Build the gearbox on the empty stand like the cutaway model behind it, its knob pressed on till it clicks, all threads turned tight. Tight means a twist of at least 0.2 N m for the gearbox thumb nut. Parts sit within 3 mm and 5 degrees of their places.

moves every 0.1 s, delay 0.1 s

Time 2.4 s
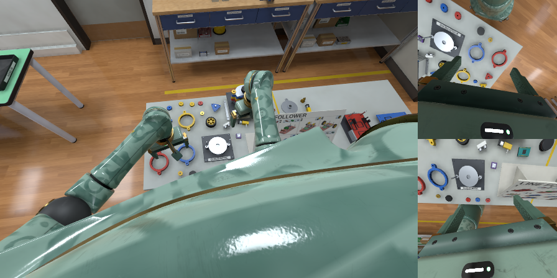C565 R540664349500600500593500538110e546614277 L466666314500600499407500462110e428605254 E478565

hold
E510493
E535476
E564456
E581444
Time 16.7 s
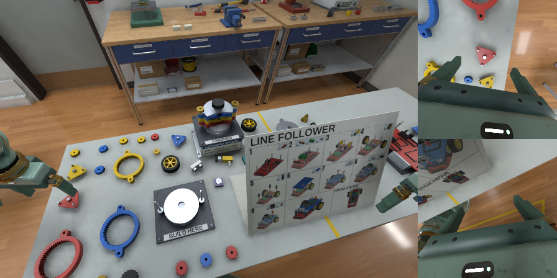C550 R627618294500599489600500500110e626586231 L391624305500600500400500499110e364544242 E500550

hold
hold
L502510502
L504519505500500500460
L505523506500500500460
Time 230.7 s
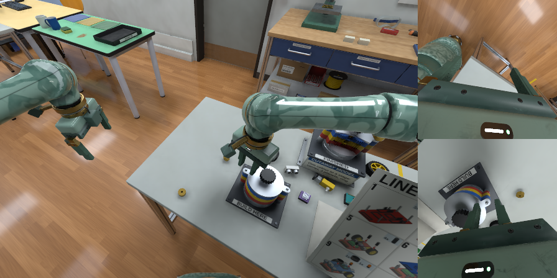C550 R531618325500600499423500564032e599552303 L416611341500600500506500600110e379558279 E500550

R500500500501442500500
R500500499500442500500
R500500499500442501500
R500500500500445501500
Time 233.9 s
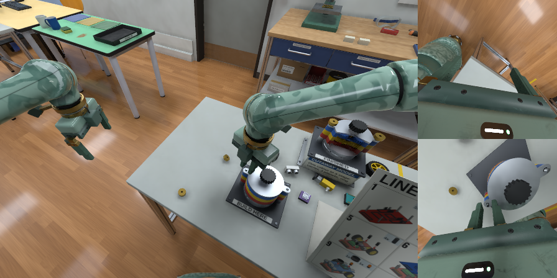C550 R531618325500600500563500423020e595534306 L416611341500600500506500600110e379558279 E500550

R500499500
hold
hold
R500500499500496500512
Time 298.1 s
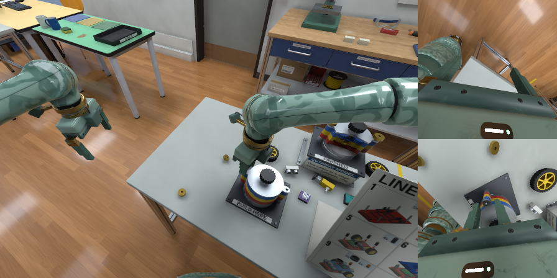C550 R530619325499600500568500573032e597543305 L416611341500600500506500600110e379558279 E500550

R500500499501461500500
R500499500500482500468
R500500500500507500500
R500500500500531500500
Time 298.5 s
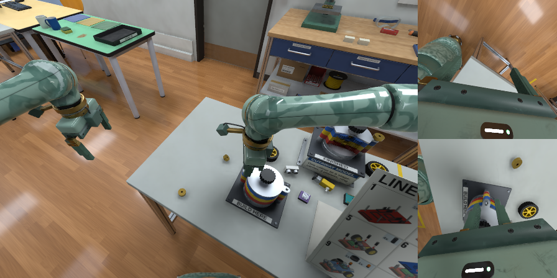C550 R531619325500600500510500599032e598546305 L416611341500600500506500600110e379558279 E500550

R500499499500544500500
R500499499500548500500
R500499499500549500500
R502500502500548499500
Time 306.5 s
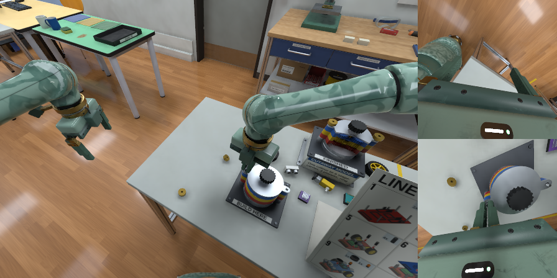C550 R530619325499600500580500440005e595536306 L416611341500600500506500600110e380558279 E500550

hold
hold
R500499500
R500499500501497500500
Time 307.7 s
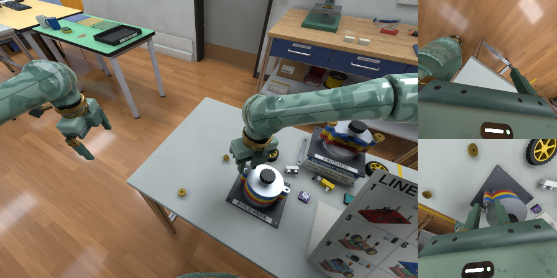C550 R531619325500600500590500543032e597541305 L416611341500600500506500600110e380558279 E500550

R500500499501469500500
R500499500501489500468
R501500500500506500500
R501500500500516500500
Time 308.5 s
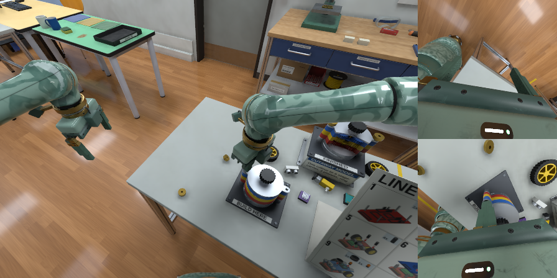C550 R531619325500600500579500562000e597542305 L416611341500600500506500600110e379558279 E500550

R500501500500511500500
R500501500500504500500
hold
hold
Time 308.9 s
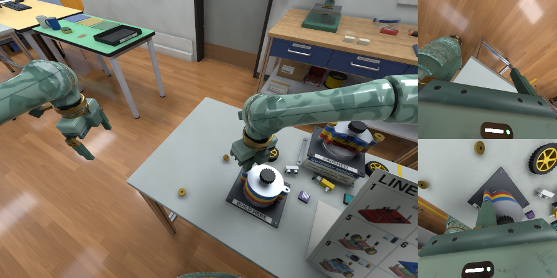C550 R531619325500600500588500548000e597542305 L416611341500600500506500600110e380558279 E500550

R500501500500510500500
R500501500500521500500
R500501500500525500500
R500501499500523500500
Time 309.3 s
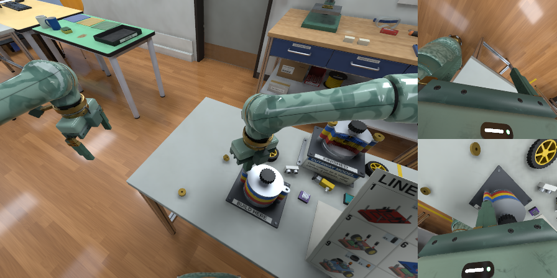C550 R531619325500600500594500535000e597541306 L416611341500600500506500600110e379558279 E500550

R500501499500515500500
hold
hold
R499492501
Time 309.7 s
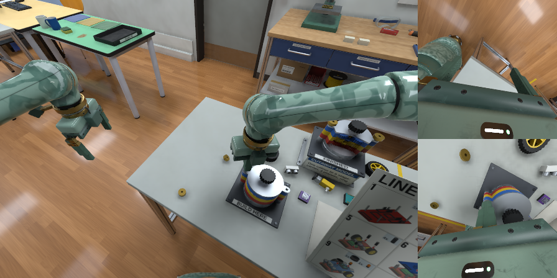C550 R531619325500600500599500513000e596540306 L416611341500600500506500600110e380558279 E500550

R498485506500502500500
R492488525500508500500
R486497544500514499500
R485508550500515499500
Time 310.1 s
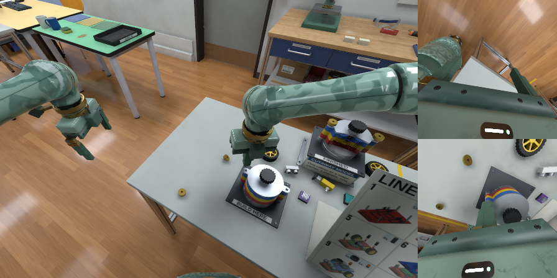C550 R529615330500600500600500508000e594537307 L416611341500600500506500600110e379558279 E500550

R486518545500514500500
R491528530500509500500
R495534516501505500500
R498538505
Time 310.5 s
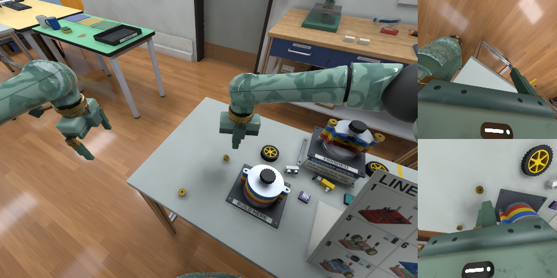C550 R524621347500600499599499489000e581543311 L416611341500600500506500600110e380558279 E500550

R500537501
R501532499
R500524499
R496513499
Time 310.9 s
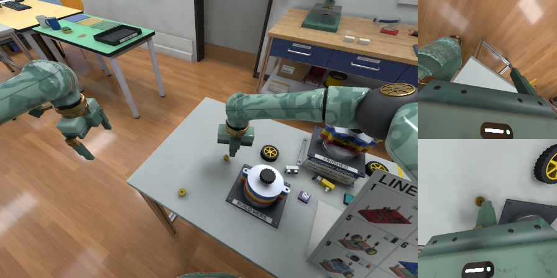C550 R523636349501600499599499487000e578553311 L416611341500600500506500600110e379558279 E500550

R494504500
R492500501
R492499501
R491499501
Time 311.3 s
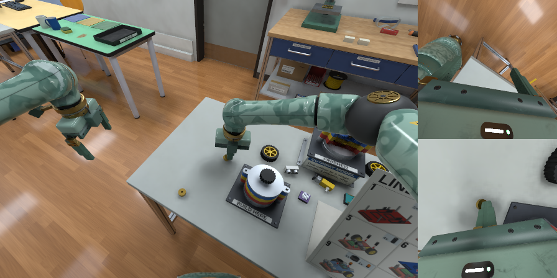C550 R521640349500600500599499487000e575556311 L416611341500600500506500600110e380558279 E500550

R491499501
R493495500
R496490500500500500540
R498488500
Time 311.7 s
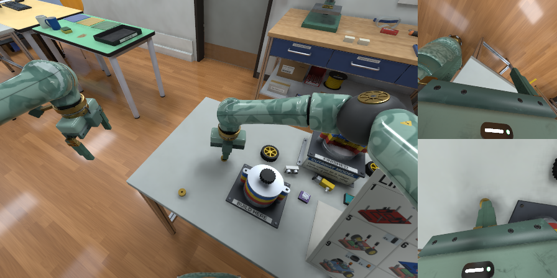C550 R518639349500600500599499487000e572556311 L416612341500600500506500600110e380558279 E500550

R498490500
hold
hold
hold
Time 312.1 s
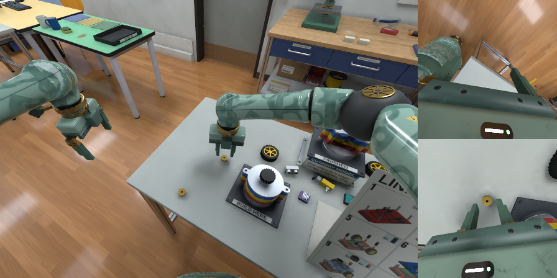C550 R517636350500600500599500487040e572554312 L416611341500600500506500600110e380558279 E500550

hold
R500506500
R500514499
R500518499
R500516499
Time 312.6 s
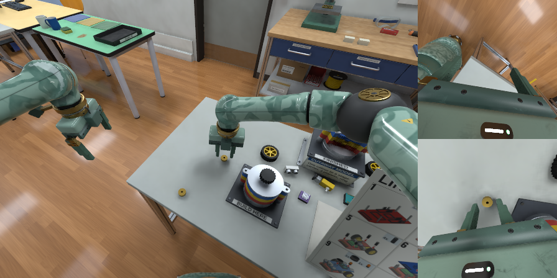C550 R517638350501600500599499487040e571556311 L416611341500600500506500600110e380558279 E500550

R500509499
hold
R500500500
R500500500500500500460
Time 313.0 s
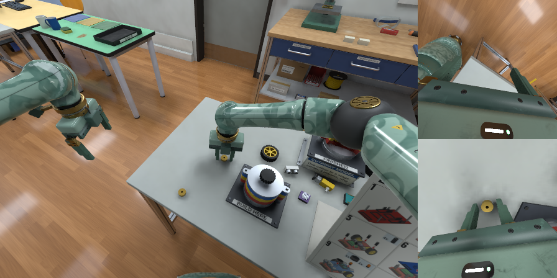C550 R517643350500600500599499487040e570559311 L416611341500600500506500600110e380558279 E500550

hold
hold
hold
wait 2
R500491499
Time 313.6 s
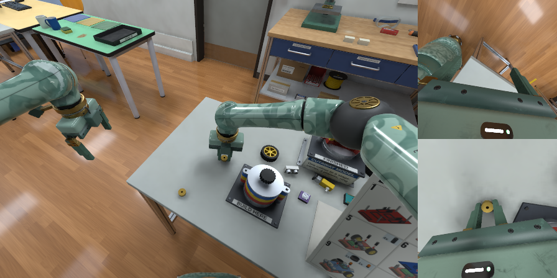C550 R517643350501600500599499487024e570559311 L416611341500600500506500600110e380558279 E500550

R500480499500499500500
R502463497500494500500
R505453492500487501500
R508456485500474501500
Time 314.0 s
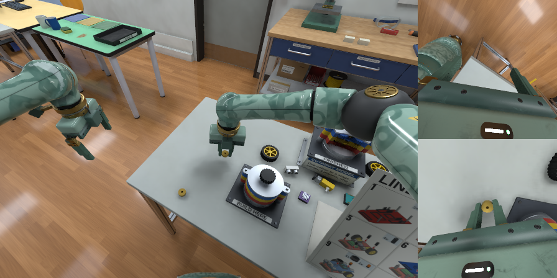C550 R517632349500600500600500493024e573554311 L416612341500600500506500600110e380558279 E500550

R512466479500463500500e525479497
R513474476499458499500
R513477475499457499500
R513477475499457500500
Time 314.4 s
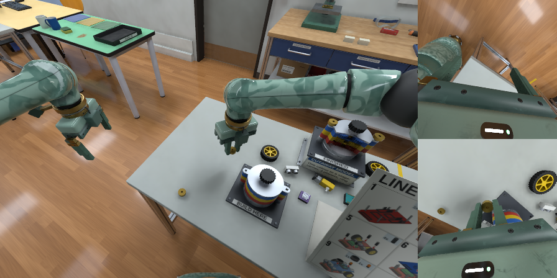C550 R522618340500600500590500544024e583544310 L416611341500600500506500600110e379558279 E500550

R513477475499457500500
R513478475499457500500
R513481476500458500500
R511496479500463500500
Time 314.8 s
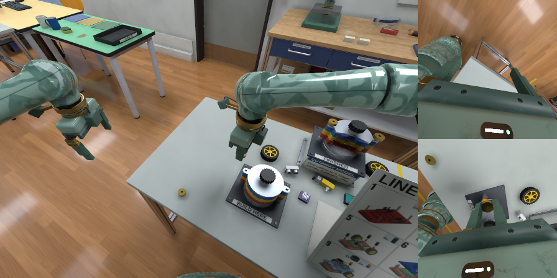C550 R527609330500600500547500588024e593541307 L416611341500600500506500600110e379558279 E500550

R509512483499470500500
R505521489499483500500
R502519496500494500500
R500512499
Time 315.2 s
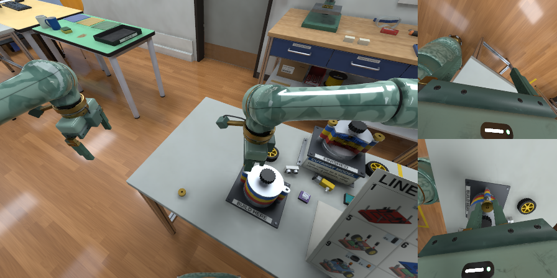C550 R530613324500600500514500599024e598545304 L416611341500600500506500600110e379558279 E500550

hold
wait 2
R500500500
R500502500
R500504500
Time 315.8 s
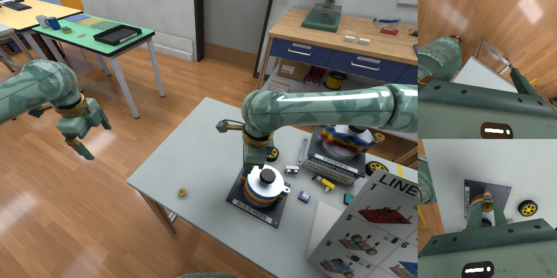C550 R530616324500600500513500599024e598547304 L416611341500600500506500600110e379558279 E500550

R500505500
R500506500
R500506499
R500506500
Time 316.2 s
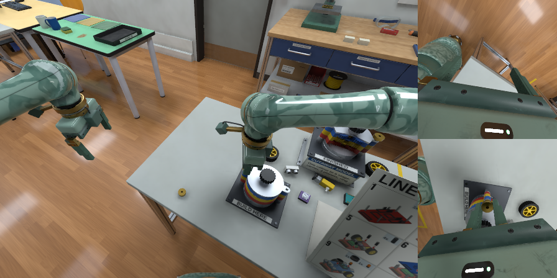C550 R530618324500600500513500599024e598549304 L416611341500600500506500600110e379558279 E500550

R500506501
R500507501
R500500500
hold
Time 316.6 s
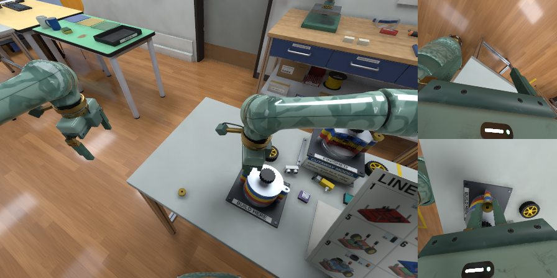C550 R530619325500600500513500599023e598549305 L416611341500600500506500600110e379558279 E500550

hold
hold
R500500501
hold
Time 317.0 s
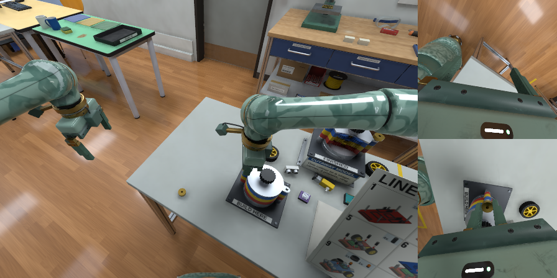C550 R530619324500600500513500599023e598549304 L416611341500600500506500600110e379558279 E500550

R500500500
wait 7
R500500500500522500506
R501500501500544500500
R501500500500553500500
R501500500500553499500
